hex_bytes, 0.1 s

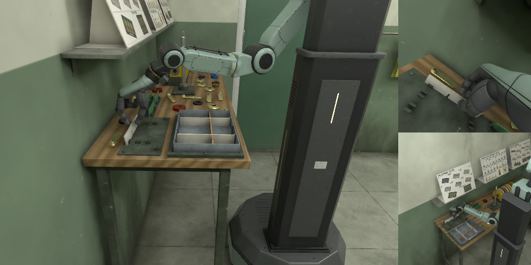R -227 366 871, -7 100 0, -100 -7 -1, 14, tips 19 39 149, 30 73 150, 9 73 149, -13 49 79. Base. Camera 407, 1 43 90, 100 -2 0

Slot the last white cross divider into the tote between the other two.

800801812800800800DFA800800800800800800800800800800800800800800800
